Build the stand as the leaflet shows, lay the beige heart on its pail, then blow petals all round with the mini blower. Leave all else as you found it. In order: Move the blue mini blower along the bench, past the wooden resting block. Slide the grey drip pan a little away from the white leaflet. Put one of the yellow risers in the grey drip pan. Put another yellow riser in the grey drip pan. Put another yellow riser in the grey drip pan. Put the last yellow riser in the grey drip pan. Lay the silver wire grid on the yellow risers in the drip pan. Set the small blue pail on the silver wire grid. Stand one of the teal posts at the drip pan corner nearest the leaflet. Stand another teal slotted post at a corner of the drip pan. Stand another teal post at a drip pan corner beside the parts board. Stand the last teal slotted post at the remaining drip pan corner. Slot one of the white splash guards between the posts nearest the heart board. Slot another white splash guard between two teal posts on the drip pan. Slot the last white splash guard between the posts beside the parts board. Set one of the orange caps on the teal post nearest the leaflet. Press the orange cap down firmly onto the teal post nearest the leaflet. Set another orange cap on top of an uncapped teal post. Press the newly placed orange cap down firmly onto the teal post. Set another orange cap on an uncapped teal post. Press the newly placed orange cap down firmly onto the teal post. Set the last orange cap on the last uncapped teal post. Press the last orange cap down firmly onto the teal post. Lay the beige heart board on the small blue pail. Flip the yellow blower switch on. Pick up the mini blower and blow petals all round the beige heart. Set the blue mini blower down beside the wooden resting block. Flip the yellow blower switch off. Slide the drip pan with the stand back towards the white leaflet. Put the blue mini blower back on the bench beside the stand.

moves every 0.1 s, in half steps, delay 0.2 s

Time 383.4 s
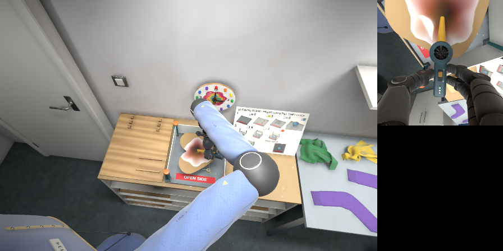C558 R534777375523596484558500581023t500477676i515522678m485523677e541643299

R492496502
R493496503
R493496503
R493496503
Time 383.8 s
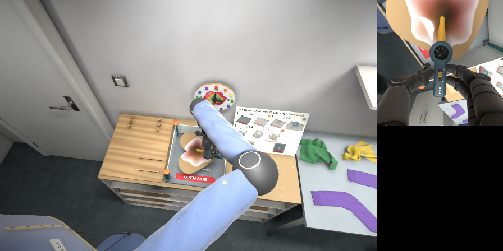C558 R532777376523596484558500581023t500477676i515522678m485523677e540643299

R493496500
R493496500
R493496503
R493496503
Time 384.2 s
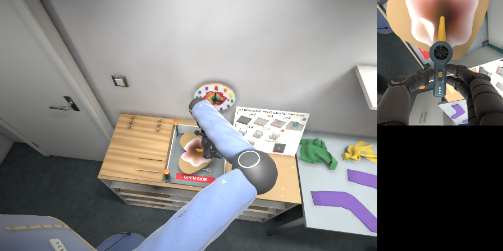C558 R532777376523596484558500581023t500477676i515522678m485523677e540643300

R493496503
hold
R493498500
R493498500
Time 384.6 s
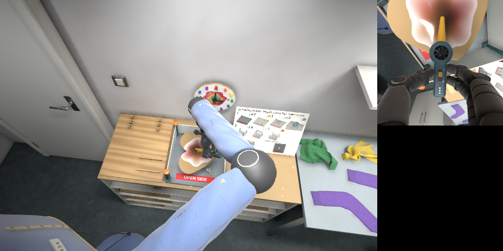C558 R531777377523596484558500581023t500477676i515522678m485523677e539643301

R492496502
R493496503
R493496503
R494496501
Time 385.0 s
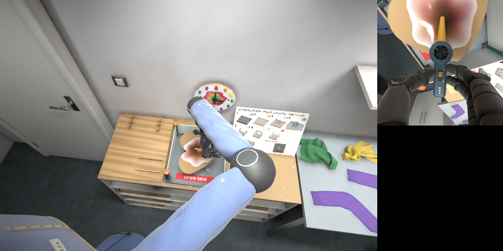C558 R530777378523596484558500582023t500477676i515522678m485523677e539643301

R494496501
hold
hold
hold
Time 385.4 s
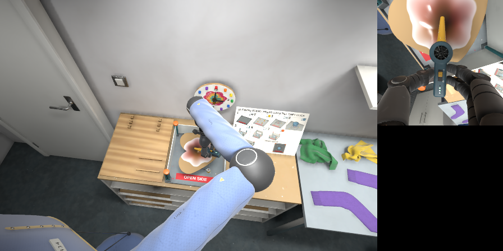C558 R529777378523596484558500581023t500477676i515522678m485523677e538643302

hold
R494496501
R492496502
hold
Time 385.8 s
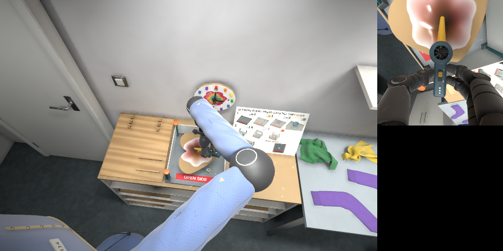C558 R529777378523596484558500581023t500477676i515522678m485523677e538643302

R494498501e493500510
R493498503
R492496502
R492496502
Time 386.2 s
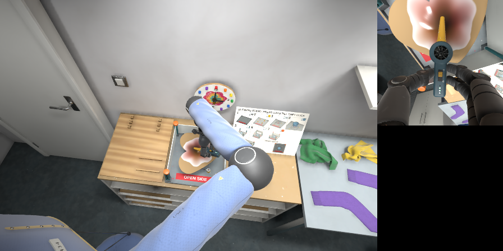C558 R529777379523596483558500581023t500477676i515522678m485523677e538643302

hold
R493496503
R492496502
R492496502
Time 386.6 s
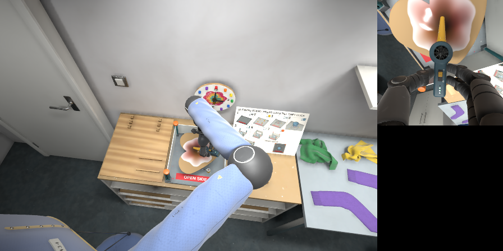C558 R528777379523596484558500581023t500477676i515522678m485523677e537642303

hold
R494496501
R493496503
R492496502
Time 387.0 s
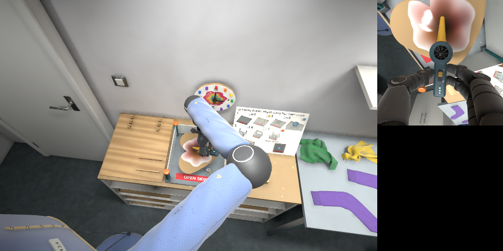C558 R527777380523596484558500581023t500477676i515522678m485523677e537643304

R492496502
hold
R494498501
R494498501
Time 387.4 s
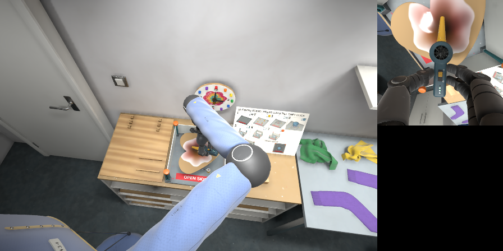C558 R526777380523596484558500581023t500477676i515522678m485523677e536643304

R493496503
R493496503
R492496502
hold
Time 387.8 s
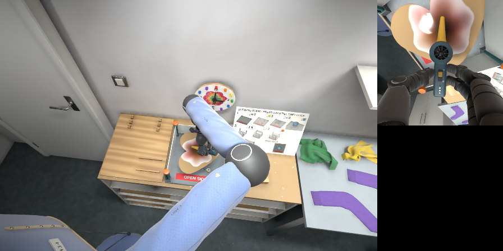C558 R525777381523596484558500581023t500477676i515522678m485523677e536643305

R494496501
R493496503
R493496503
R493498503
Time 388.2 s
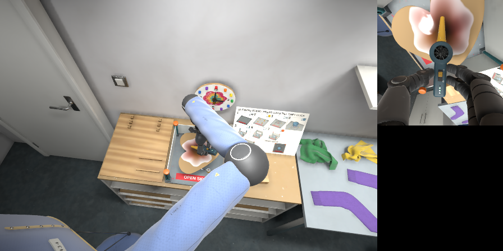C558 R524777381523596484558500581023t500477676i515522678m485523677e535643305

R492498502
hold
R494496501
R493496503
